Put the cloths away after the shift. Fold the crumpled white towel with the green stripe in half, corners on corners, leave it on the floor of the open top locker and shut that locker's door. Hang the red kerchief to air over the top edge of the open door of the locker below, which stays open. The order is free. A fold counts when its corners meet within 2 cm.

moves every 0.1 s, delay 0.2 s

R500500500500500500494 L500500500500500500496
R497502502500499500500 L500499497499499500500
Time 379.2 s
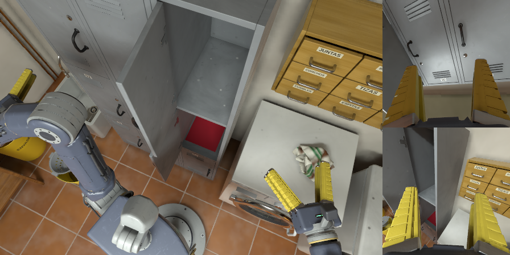C567 R566659290485513598599502515110e619725220 L379675365557507582420483557110e422631312

R493504506500498500488 L499499492499497500493
R485508512501497500500 L498497483497494500500
R477513519501495500485 L497496474496492500495
R469518525501493500500 L496494465494489501500
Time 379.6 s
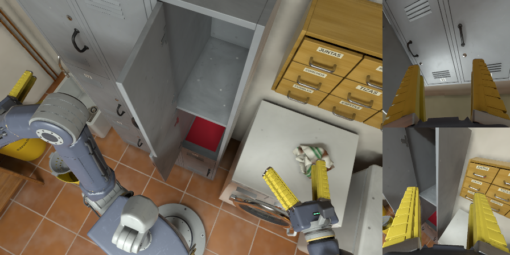C567 R563661293482513598598502517099e619726223 L379675362553509584417485554103e425631311

R463521530501491501492 L495492459493487501496
R460522532501490501500e492517547 L493491456493485501500e524502492
R459523532502490501492e489519549 L492490455493485501496e520503494
R459523533502490500500e487520547 L491490456493486501500
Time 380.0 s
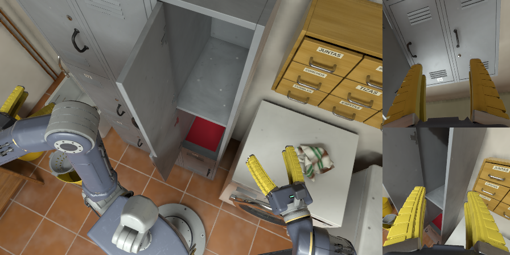C567 R549669305471511595596502529086e618731239 L376672345536517592409488539096e434631306

R459523532501490500492e485521545 L491489456493486501496
R459522532501490500500 L492488456493486502500
R459523533502490501492 L493487456493486502495
R459523532502490501500 L495486455493486503500
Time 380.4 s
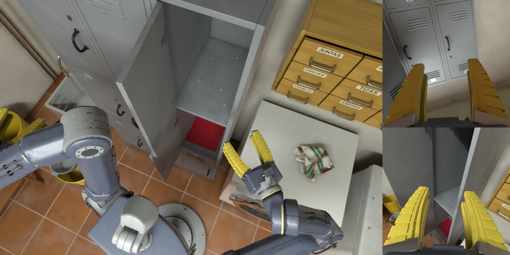C567 R532679319458509590591502542073e612739258 L373667327516527595403489519089e441632303

R459523532501491500492 L496485456493486503495
R460523532501491500500 L498485457494486504500e508502499
R460523532502490501492 L498485457494486504496e505502501
R460523532502490501500 L499484458494486504500e504501500
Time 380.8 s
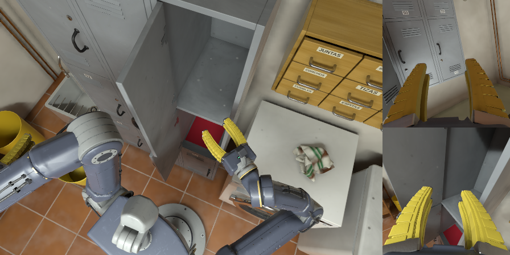C567 R514689333446507584584501554061e602750275 L371661308495535593401485500081e445633301

R460523532501491500495 L500483459494486504495e503501499
R460523531501491500500 L501482459494486504500e505501496
R461522531501491501500 L502482460494486504495e508502493
R464520527501492501500 L504483461494487505500e507502494
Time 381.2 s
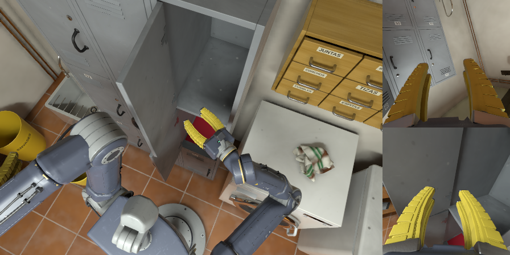C567 R497698347434505575575501566052e589762289 L371654290474542587404479481074e447634300

R468516522501494500500 L506483463494487505495
R473511516501496500500 L508482465494486505500
R478505511 L510482466495486505495
R481502506500499500500 L513483468495487505500
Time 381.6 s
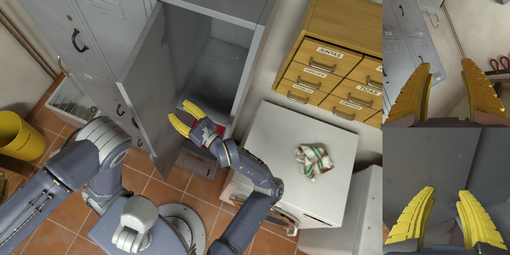C567 R483705357427504569569500573052e578769297 L373647274454547576411470465067e450634298

R483500503 L515483469495487505500e502501504
R485501503 L516484473495488505500e501501506
R487500503 L515486477496489504500
R490500501 L512490483497492503500
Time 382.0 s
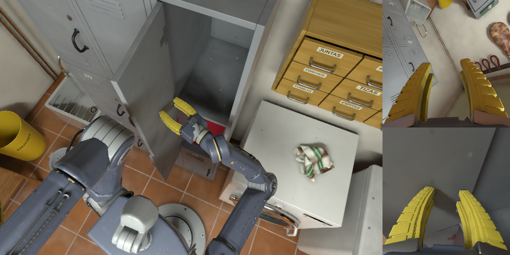C567 R476706359427504568568500573052e573769301 L379640261438547562422461451063e451635299

R493500500 L509493489498494503500
R496500500 L505496494
L501499498499499500500
hold
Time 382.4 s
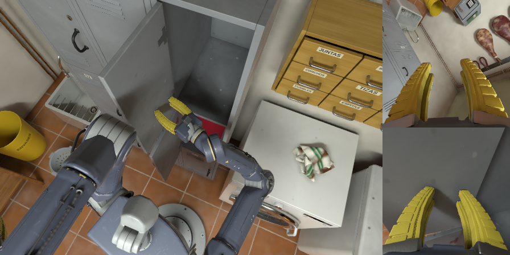C567 R473706359427504568568500573052e571768303 L383636256430546555428456446063e452635300

hold
hold
R499500501
R497500502 L500500500
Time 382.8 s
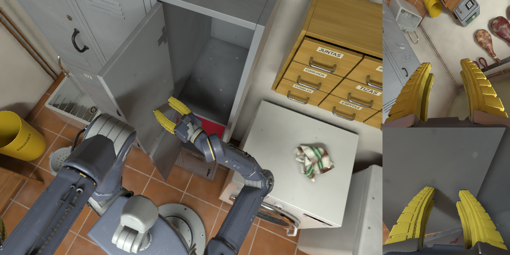C567 R473706359427504568568500573052e571768303 L383636255430547554428456446063e452635300

R495500502
R495500501
R495500501
R495500501
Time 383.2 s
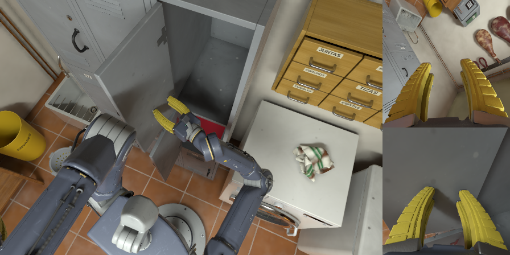C567 R471706360427504568568500573052e569768304 L383636255430547554428456446063e452635300

R495500502
R495500502
R496500502
R496500501
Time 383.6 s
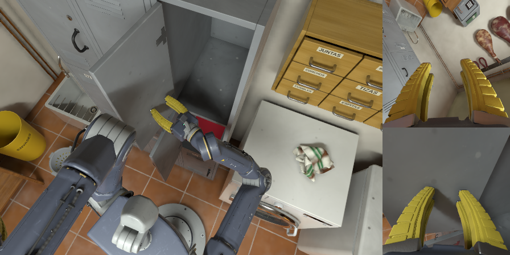C567 R469706360427504568568500573052e568768305 L383636255430547554428456446063e452635300

R495500501
R495500501
R496500501
hold
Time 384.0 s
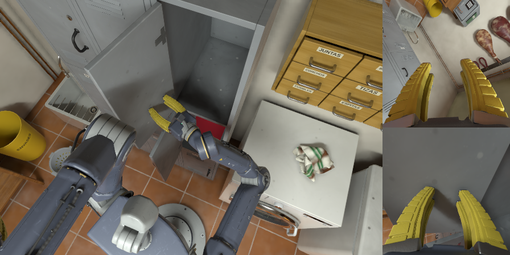C567 R467706361427504568568500573052e566768306 L383636255430547554428456446063e452635300

hold
R501501500500500500497 L501500499500500500497
R505503498500501500500 L505498498500498501500
R511507496499502499500 L511495495499495502500
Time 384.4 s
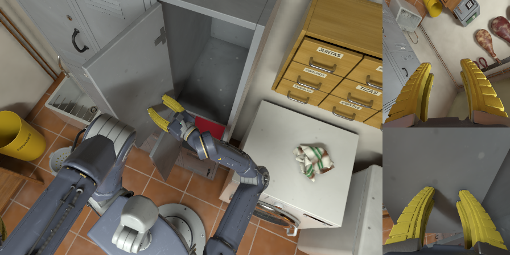C567 R467706361427504568568500573052e566768306 L383636255431547554428456446063e452635300

R520513493499503499500 L521491492498491503500
R529518490498504498500 L530487488498488504496e511506512
R537523486497505497500 L539484485497485505500e513508513
R542526484497506497497 L543483482497483506497e514508513
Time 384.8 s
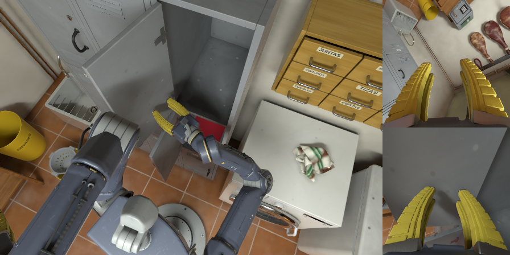C567 R475711358430506571571500570050e573771301 L391633252423545545437452439060e456637304

R544528483497506497500 L546484482496482506500e513508513
R544528483497505497500 L548485482496482505500e511508512
R543527484497505498500 L549487483495482505500e508507511
R543528484497505498497 L550489483495482505496e507506511
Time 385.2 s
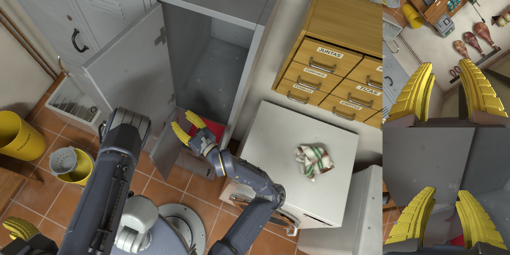C567 R493722351436512576577500564049e587777285 L410626244411540521458444428058e461641309

R544528485497505498500 L551491483495482505500e505505509
R544527485498504498500 L550493483495482505500
R544527485498504498500 L550495483495481505500
R544528485497505498500 L551496483494481505497
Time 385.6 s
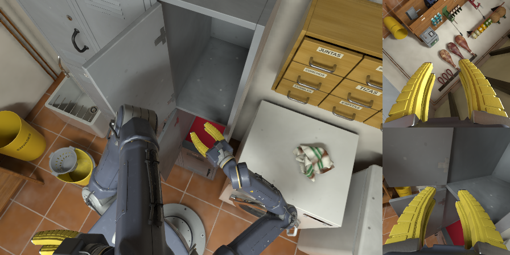C567 R511734344442516580581500558047e597785264 L432622236406533495482437424056e464643312

R545528486497505498500 L552498483494482505500
R545528487498505498500 L552500484494482505497e500501503
R545528488498505498500 L553503485495481505500e498500503
R545528489498505498500 L552506486495481505497e499500503
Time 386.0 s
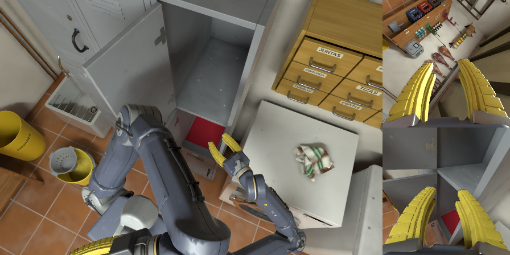C567 R530746338449520583585500553047e604791241 L454621229408524468507431428053e466645314

R545528490497506498500 L553509487495481505500e500501503
R546528490497506498500 L554512488495481505500e500501503
R546528490497506497500 L552515490495481505500e500501503
R546528490497507497500 L552518491496481505500e499500503
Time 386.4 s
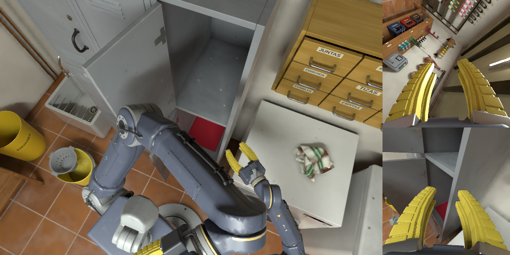C567 R549757333456524586589499546047e606793219 L476625224419514443531428438051e467645315

R546528491498507498500 L551520492496481505500e499500502
R546529491498507498500 L550523493497481506500e499500502
R546529491497507497500 L550526495497481506500e499500502
R546528491496508497500e497497472 L548529497497481506500e499500501
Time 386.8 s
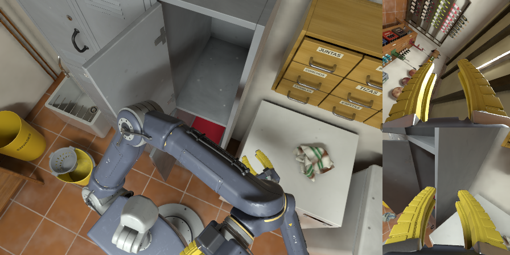C567 R566768329464528589592498538047e606792205 L495632221434505425549427452051e467646316

R546528491496508497500 L547532499498481506500e498499501
R546528491497508497500 L545534500498481506500
R546528491497508497500 L543536502498481506500
R546529491497509497500 L541538504499481506500
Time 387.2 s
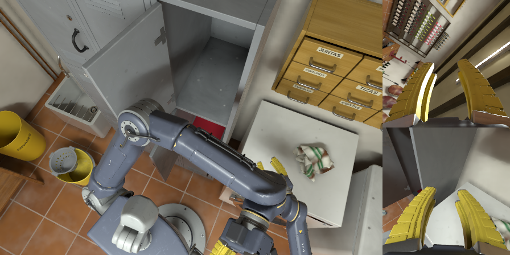C567 R586780325475534591596495529047e605791192 L516644220456496410566432470051e468646317

R546529491496509496500 L540540507499480506500e498499499
R546529490496509496500 L538541508499481506500e499499498
R546529490496509496500 L535542510499481507500e501500499
R546529490496509497500 L534544512499481507500e503502500
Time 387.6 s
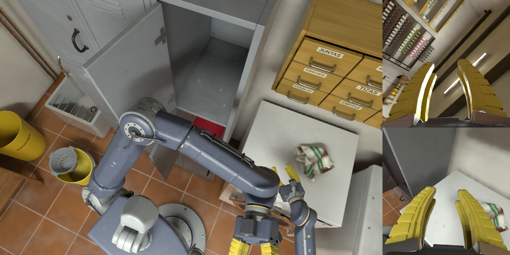C567 R607793320489540591598491516047e603789183 L535662222485490402579438494051e469647318

R545528491496509497500 L531544514499481506500e504503501
R545528491497510496500 L530544515499481506500e506504501
R546529490497510496500 L528544517499481506500e507505502
R546529490496509496500 L526545519499481506500e508506503
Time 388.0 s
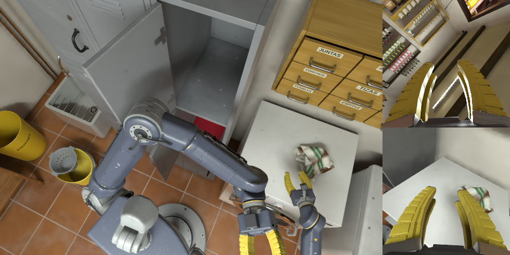C567 R627806316502544590599487504047e602789180 L549681228513488402582446518051e471649319

R546529490496509496500 L524545521499481506500e510508504
R545528490497509496500 L522544521498482506500e511510505
R541525491497508496500 L518539520498484505500e512515514
R535521493497506496500 L515533518498486505500e511515517
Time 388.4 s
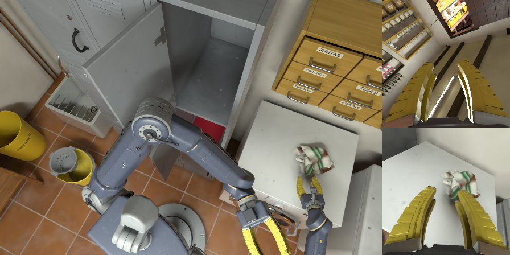C567 R646818311516548586598482492047e601791181 L559700236540487409579454541051e476653321

R525515496498505497500 L510522514499489503500e507510511
R516510496 L507515507500493502500e504505503
R508504497499502499500 L503507503
L501502502500499501500
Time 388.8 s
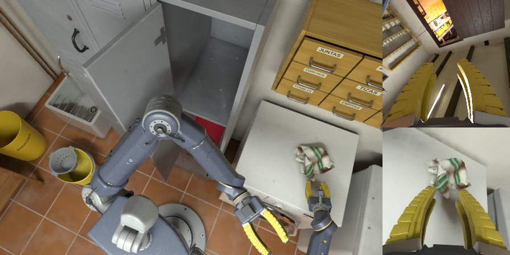C567 R657825309523550584597478486047e601793184 L564710242554488417573459554051e480658326

hold
hold
hold
hold
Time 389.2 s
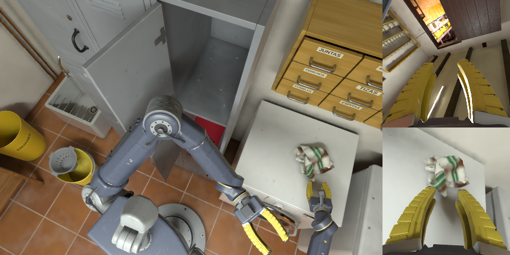C567 R658825308524550583596477486047e601793184 L564711242555489417573459555051e480658326

R501500503500501502500
R503501505500502504500
R504502509499503508500
R506503512498504510503
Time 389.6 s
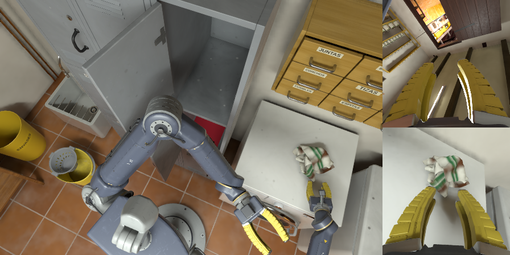C567 R658825310524551583597480484047e602793186 L564711242555489417573459555051e480658326

R508503516498506513500
R509503517497507515505
R509503518497507516500
R509503519497507515500
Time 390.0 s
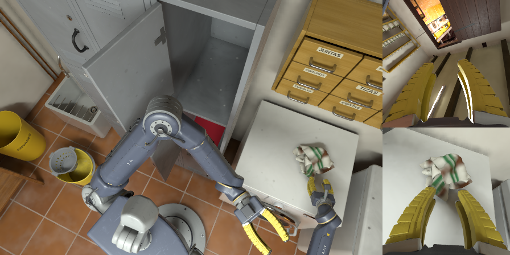C567 R662826316520557580597497477051e604794195 L564711242555489417573459555051e480658326

R509504519498507515500
R510504519498508516500
R510503518497508516500
R508503518497507515500
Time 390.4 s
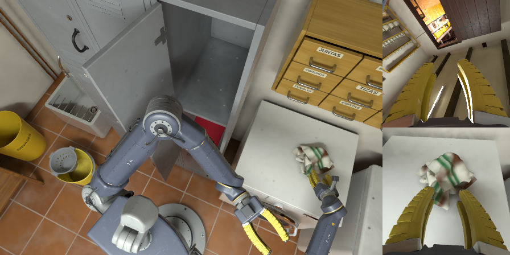C567 R666828323514563576592519467054e606793209 L564711242555489417573459555051e480658326

R507504517498506512500
R506507516498505510500
R504509514498503507500
R501510512499502504500
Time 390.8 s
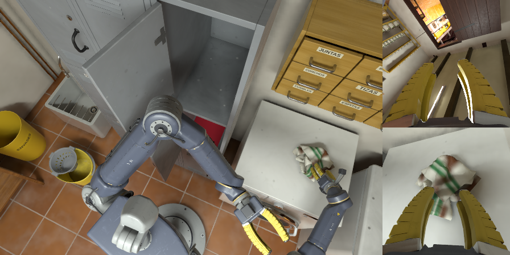C567 R669830331508568573584535458054e608790222 L564711242555489417573459555051e480658326

R500511509
R500510508
R500507506
R499505504
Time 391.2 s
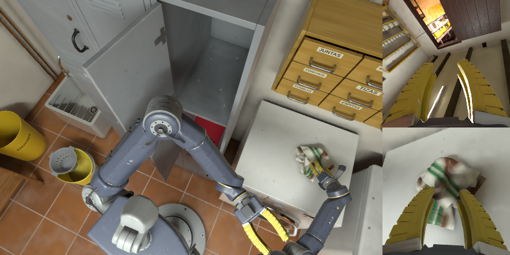C567 R669834335507569573582538457054e607790229 L564711242555489417573459555051e480658326

hold
R500501500
hold
hold
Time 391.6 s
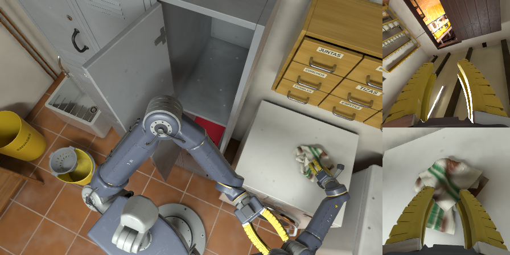C567 R669835336507569572582538457054e606791230 L564711242555489417573459555051e480658326

hold
hold
R500501500
R500502500500500500490
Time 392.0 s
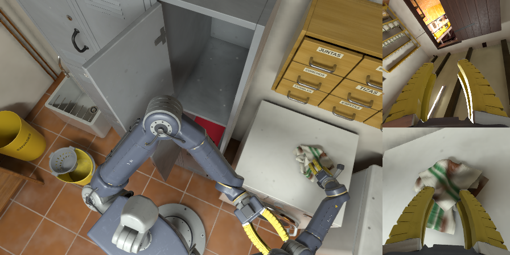C567 R669835336507569572582538457054e606791230 L564711242555489417573459555051e480658326

R500502500500500500490
R500501500500500500490
R500500500500500500490
R500500500500500500490
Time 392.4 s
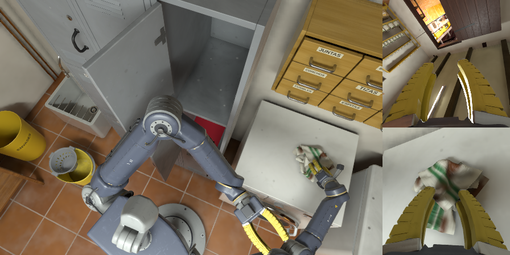C567 R669836336507569572582538457045e606791230 L564711242555489417573459555051e480658326

R500500500500500500490
R500500500500500500490
R500500500500500500490
R500500500500500500490
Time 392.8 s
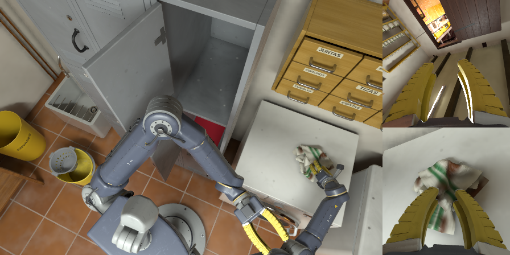C567 R669836336507569572582538457030e606791230 L564711242555489417573459555051e480658326

R500500500500500500490
R500500500500500500490
R500500500500500500481
hold
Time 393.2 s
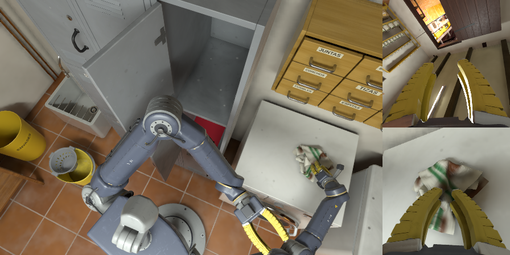C567 R669836336507569572582538457015e606791230 L564711242555489417573459555051e480658326

hold
hold
hold
hold
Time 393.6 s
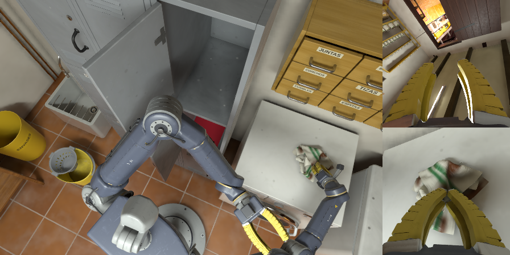C567 R669836336507569572582538457000e606791230 L564711242555489417573459555051e480658326

hold
hold
hold
hold
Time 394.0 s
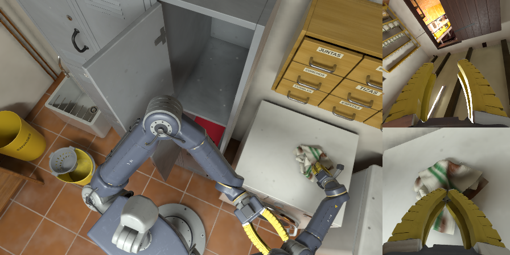C567 R669836336507569572582538457000e606791230 L564711242555489417573459555051e480658326

hold
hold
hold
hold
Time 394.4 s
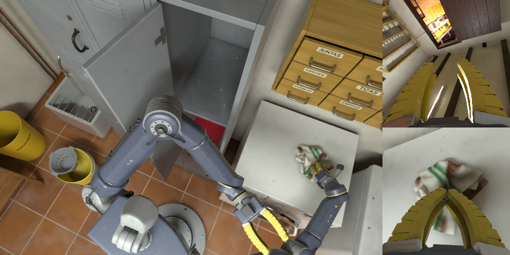C567 R669836336507569572582538457000e606791230 L564711242555489417573459555051e480658326

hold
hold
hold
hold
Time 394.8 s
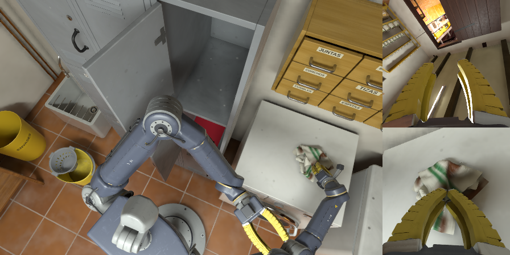C567 R669836336507569572582538457000e606791230 L564711242555489417573459555051e480658326

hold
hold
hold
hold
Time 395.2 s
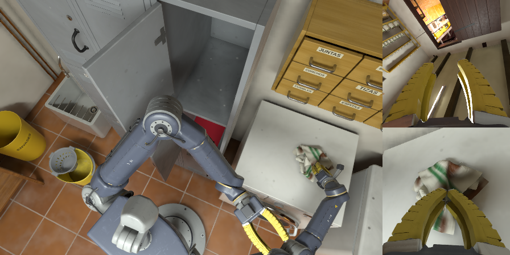C567 R669836336507569572582538457000e606791230 L564711242555489417573459555051e480658326

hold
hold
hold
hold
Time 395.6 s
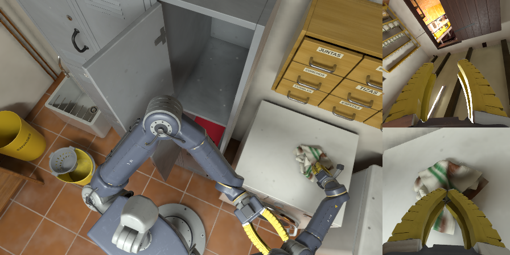C567 R669836336507569572582538457000e606791230 L564711242555489417573459555051e480658326

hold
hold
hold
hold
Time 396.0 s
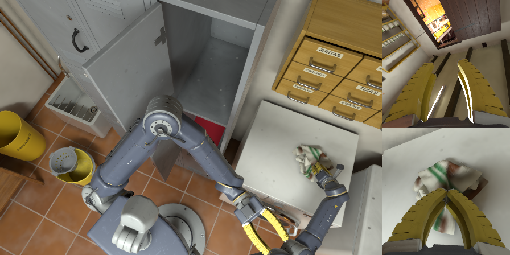C567 R669836336507569572582538457000e606791230 L564711242555489417573459555051e480658326

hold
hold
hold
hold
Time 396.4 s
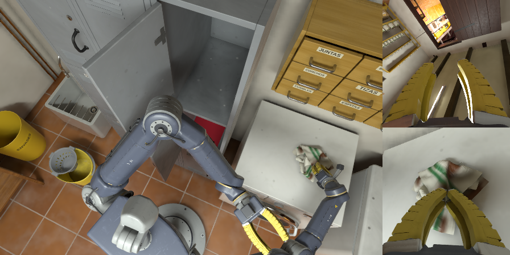C567 R669836336507569572582538457000e606791230 L564711242555489417573459555051e480658326

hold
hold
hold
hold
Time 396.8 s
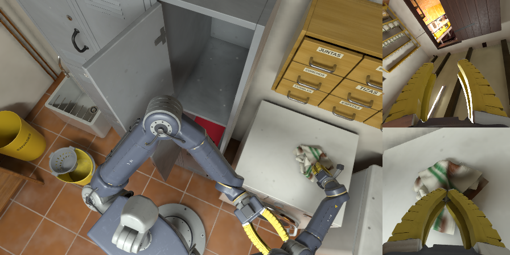C567 R669836336507569572582538457000e606791230 L564711242555489417573459555051e480658326

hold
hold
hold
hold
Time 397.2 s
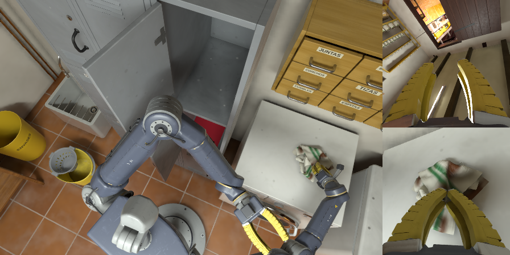C567 R669836336507569572582538457000e606791230 L564711242555489417573459555051e480658326

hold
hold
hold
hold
